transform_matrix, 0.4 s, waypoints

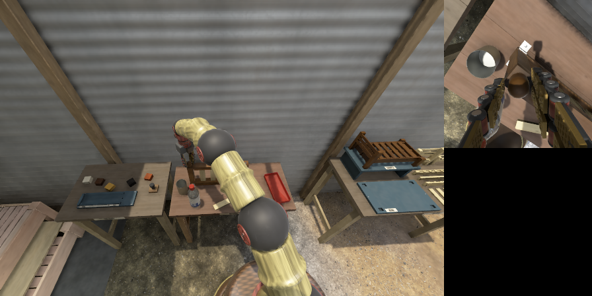R 751 275 237, 0 0 -100, 58 -82 0, 37. Camera 60 183 1082, 67 -11 -73, -15 -99 0
matrix: 0.816 0.578 0.004 0.751 0.578 -0.816 0.004 0.275 0.006 -0.002 -1.000 0.237; gripper: 0.037

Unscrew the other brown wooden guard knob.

matrix: 0.839 0.544 0.005 0.752 0.544 -0.839 0.002 0.276 0.005 0.001 -1.000 0.237; gripper: 0.017
